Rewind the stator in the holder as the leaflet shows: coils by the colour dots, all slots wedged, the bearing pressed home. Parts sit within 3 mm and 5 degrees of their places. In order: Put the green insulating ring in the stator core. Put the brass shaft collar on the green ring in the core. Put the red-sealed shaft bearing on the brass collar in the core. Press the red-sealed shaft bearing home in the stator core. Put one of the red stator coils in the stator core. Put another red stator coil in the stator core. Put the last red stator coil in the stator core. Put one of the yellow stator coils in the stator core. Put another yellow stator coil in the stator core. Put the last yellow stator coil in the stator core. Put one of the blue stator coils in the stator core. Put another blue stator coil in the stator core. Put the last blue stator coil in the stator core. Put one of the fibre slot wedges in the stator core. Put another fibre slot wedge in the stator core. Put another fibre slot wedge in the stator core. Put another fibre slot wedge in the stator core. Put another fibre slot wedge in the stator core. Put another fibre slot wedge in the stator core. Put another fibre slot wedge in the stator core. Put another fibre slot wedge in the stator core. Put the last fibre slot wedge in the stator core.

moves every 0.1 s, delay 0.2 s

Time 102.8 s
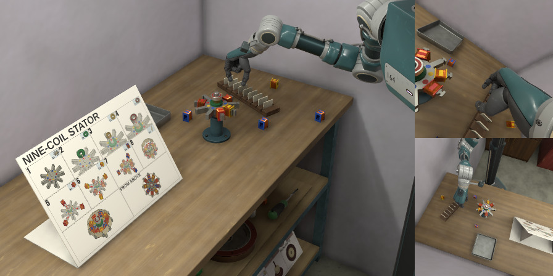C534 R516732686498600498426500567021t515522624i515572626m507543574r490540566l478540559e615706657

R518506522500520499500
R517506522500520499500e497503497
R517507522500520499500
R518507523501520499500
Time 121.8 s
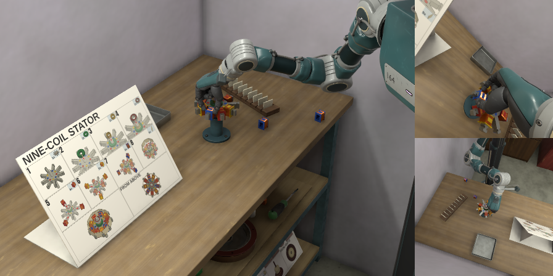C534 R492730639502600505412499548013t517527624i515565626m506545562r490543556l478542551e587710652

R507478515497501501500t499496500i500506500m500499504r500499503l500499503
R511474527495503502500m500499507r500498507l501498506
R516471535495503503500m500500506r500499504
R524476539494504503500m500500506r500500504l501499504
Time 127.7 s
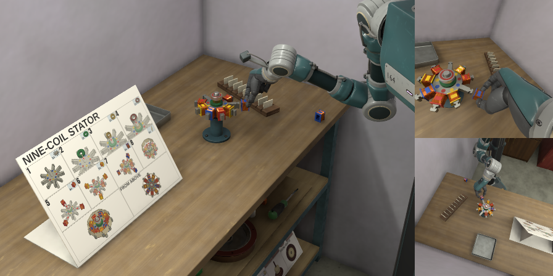C534 R522733653467594496494502600010t515528624i516561625m507545563r490543555l478542550e616721630

hold
hold
R502500500
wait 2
Rt503515496i501487496
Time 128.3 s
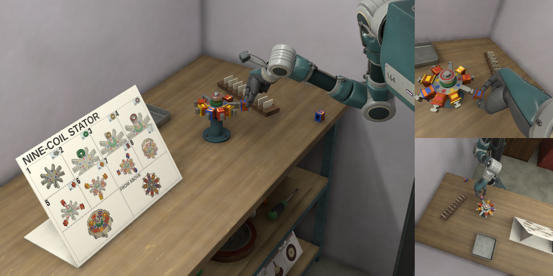C534 R523733653467594496495502600010t515528624i516561625m507545563r490543555l478542550e616721630

hold
R500499499
R499499499500499500500
R498498500
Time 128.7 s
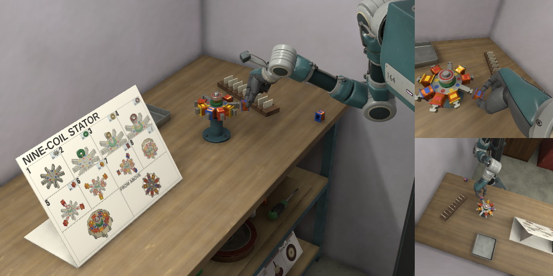C534 R523733653467594496495502600010t517528624i515562626m507545563r490543555l478542550e617721630

R497499500500499500500
R495499499
R495500498
R495499498
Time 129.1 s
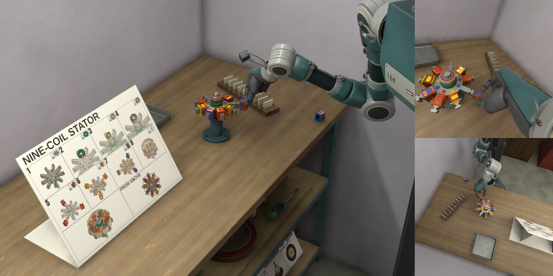C534 R522732654467594496493502600010t517529624i515562626m507545563r490543555l478542550e616721630

R494500498
R493500498
R493500498
R501500499i502485495
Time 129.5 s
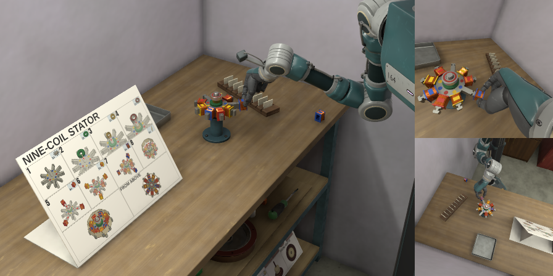C534 R520732654467594496493502600010t514529624i515562626m507545563r490543555l478542550e614722630

hold
Rt508514496
hold
hold
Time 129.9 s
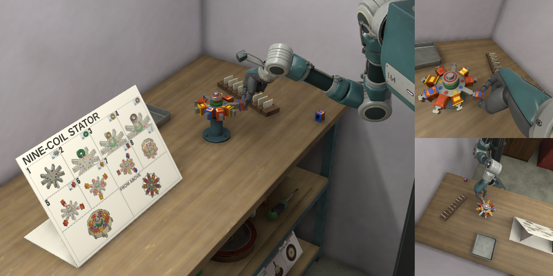C534 R520732653467594496493502600010t514529624i515562626m507545563r490543555l478542550e614722630

hold
R500500497500502501500
R502501496501507503500
R504501494501511505500e503503489
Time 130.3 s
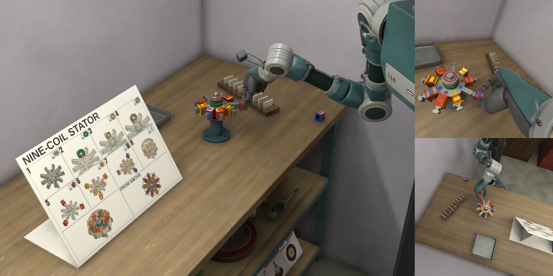C534 R520732653467594496493502600010t514529624i515562626m507545563r490543555l478542550e614722630

R504501494501510505500e503501495
R502500496501506503500e502500499
R499500498
R497500499t500514496
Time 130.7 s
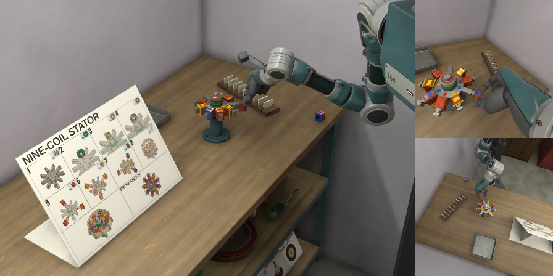C534 R521732652462593501505501600010t517529624i515562626m507545563r490543555l478542550e615722627

R496500499
R495499499
R494500499
R493500498t506514496
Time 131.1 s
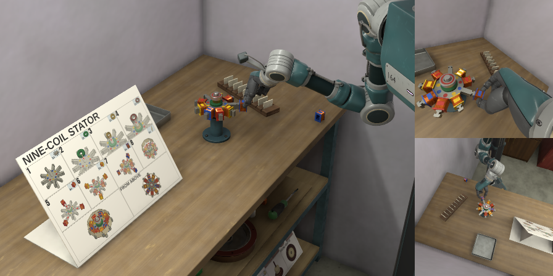C534 R521732652462592502507500600009t515529624i515562626m507545563r490543555l478542550e614723627

R500500499
hold
hold
R499500499
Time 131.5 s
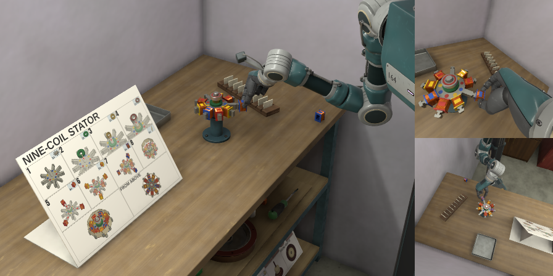C534 R520732652462592502507500600009t513529624i515562626m507545563r490543555l478542550e613723627

hold
hold
hold
R500500498500502501500e501499502
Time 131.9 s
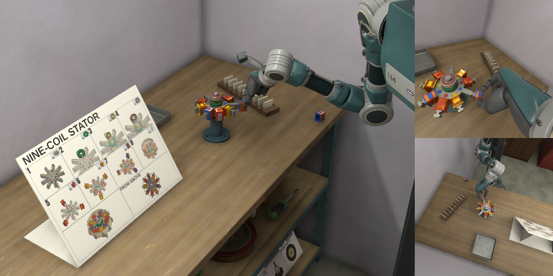C534 R520732652462592502506500600010t514529624i515562626m507545563r490543555l478542550e613723627

R502500496501504503500e503499502
R503500495502506504500e504500498
R502501495501505503500
R500500497
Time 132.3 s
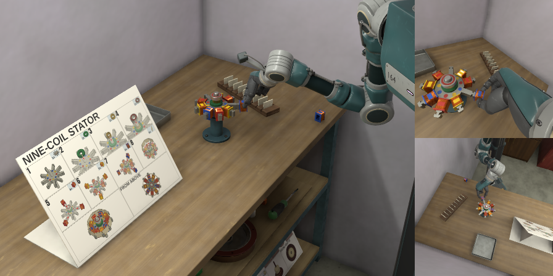C534 R521732652460592504509500600010t515529624i515562626m507545563r490543555l478542550e614722627

R498500499
R496499500
R495499500
R494500499
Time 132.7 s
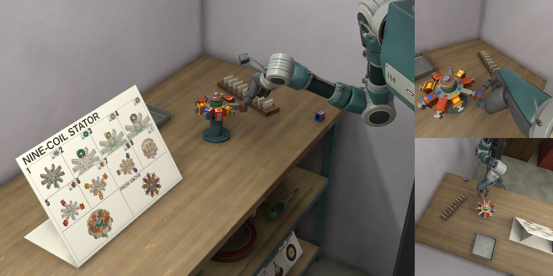C534 R521732651458591506514500599010t517529624i515562626m507545563r490543555l478542550e614723626

R492500499
R500500499500500500500
Rt508514496
hold
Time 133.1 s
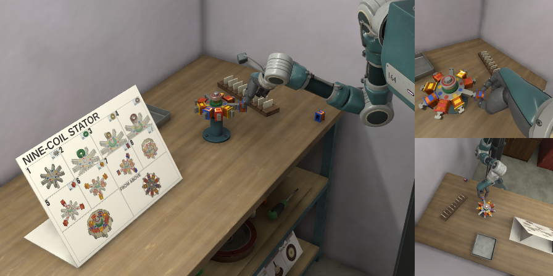C534 R520732651458591506514500599009t513529624i515562626m507545563r490543555l478542550e613723626

hold
hold
hold
Rt503514496
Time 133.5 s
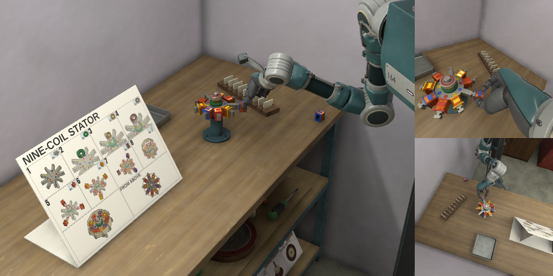C534 R521732651458591506514500599010t516529624i515562626m507545563r490543555l478542550e614723626

R500500498502500502500e504498504
R502499496504500503500e509496507
R502499495504499503500e508496506
hold
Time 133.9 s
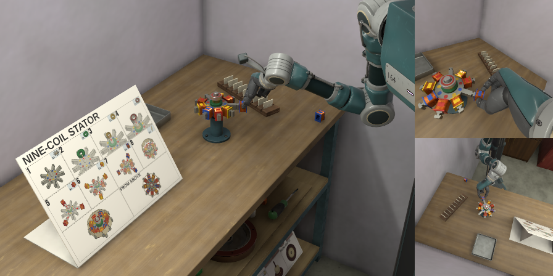C534 R521732651458591506514500599010t516529624i515562626m507545563r490543555l478542550e614723626

R498500498501500500500
R497500499
R495500500
R494500500
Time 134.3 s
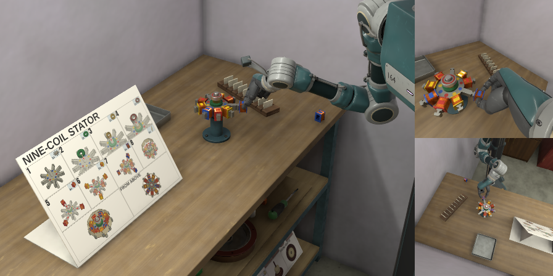C534 R521732650456589510513496599010t517529624i515562626m507545563r490543555l478542550e616722627

R493500500
R501500499
hold
hold
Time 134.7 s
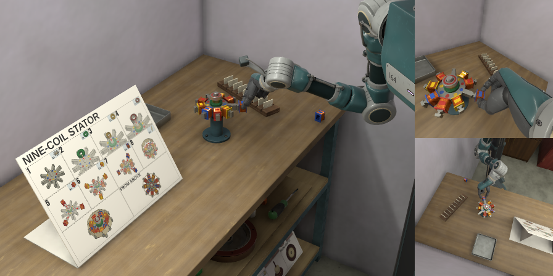C534 R520732650456589510513495599010t513529624i515562626m507545563r490543555l478542550e614722628

hold
R499500499
hold
R500501498500502502500
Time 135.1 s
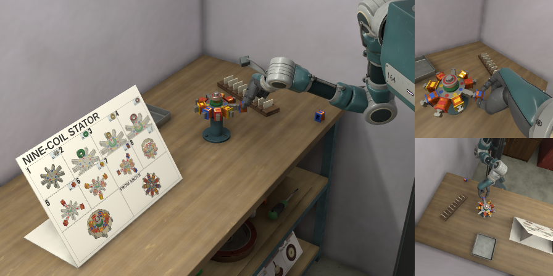C534 R520732650456589510513495599010t516529624i515562626m507545563r490543555l478542550e615722627

R502501497500505504500e503499501
R503502495501508506500e504498503
R503501495501508506500e503499502
R502501497e501500500
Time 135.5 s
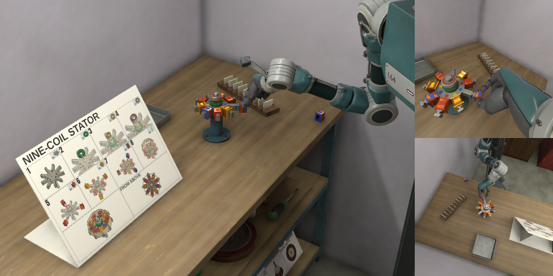C534 R521732649454588511516496599010t516529624i515562626m507545563r490543555l478542550e616722627

R500500498
R498500500
R496500500
R494500500
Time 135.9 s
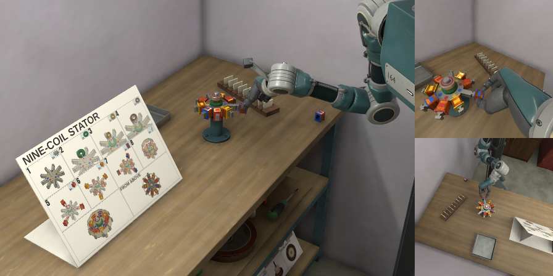C534 R521733649450585516523496597010t518529624i515562626m507545563r490543555l478542550e617722627

R493500500t502514496
R501500499
hold
hold
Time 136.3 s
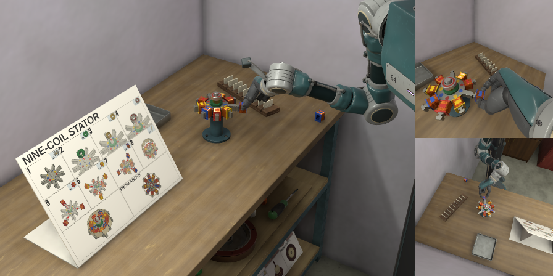C534 R520733649450585515523496597010t514529624i515562626m507545563r490543555l478542550e615722627

hold
hold
hold
R501500499
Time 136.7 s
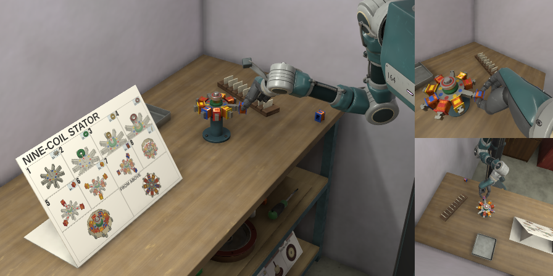C534 R520733649450585515523496597010t516529624i515562626m507545563r490543555l478542550e616722627

R502500499
R503500499
R503499499
hold
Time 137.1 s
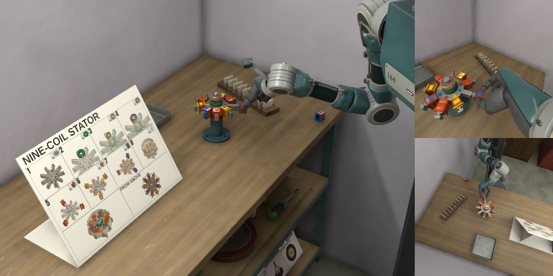C534 R521733649450585515523496597010t517528624i515562626m507545563r490543555l478542550e616722627

hold
R501500499
hold
hold
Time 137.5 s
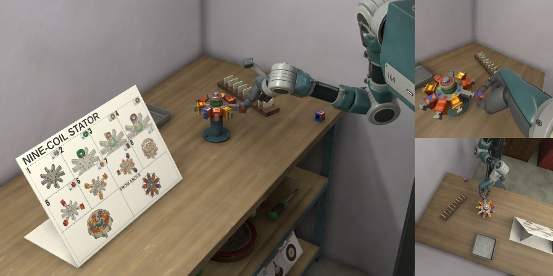C534 R521733649450585516523496597010t517528624i515562626m507545563r490543555l478542550e617722627

R503499499t500514496
R505499498
R506498496501499496500
R504498495502497492500
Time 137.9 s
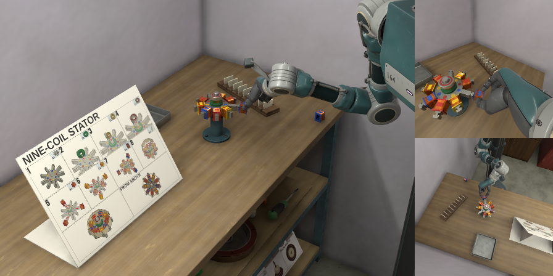C534 R522733648450585516523496597010t517528624i515562626m507545563r490543555l478542550e617722627

R502498496502497493500
hold
R500500499
R498500499
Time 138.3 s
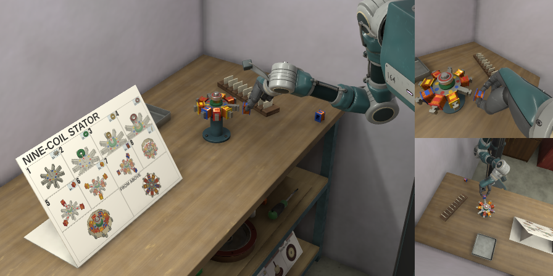C534 R524732647457589516520492598010t517528624i515562626m507545563r490543555l478542550e616722628

R496499500
R496499500
Rt499514497
hold
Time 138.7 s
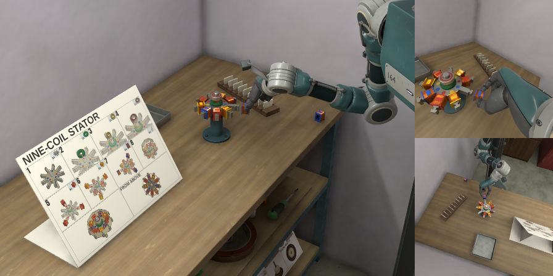C534 R522732647457589516520492598010t517528624i515562626m507545563r490543555l478542550e615722628

hold
hold
R500499499498503501500
R499499499496505502500
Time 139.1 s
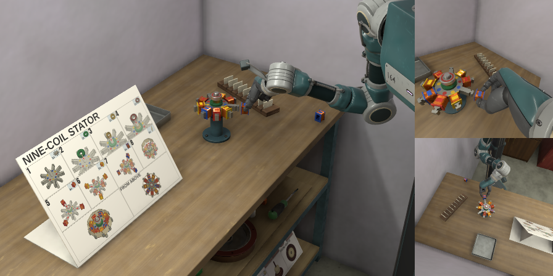C534 R522732647457589516520492598010t515528624i515562626m507545563r490543555l478542550e614722628

R498500499497504501500
R499500500
hold
hold
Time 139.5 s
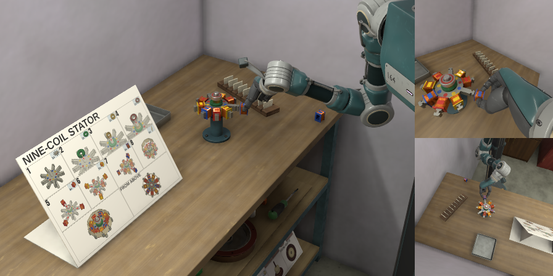C534 R521732647456589514525496597010t515528624i515562626m507545563r490543555l478542550e613723626

hold
R500499499
R500499499499500501500e499499503
R500499499498501501500
R500500500
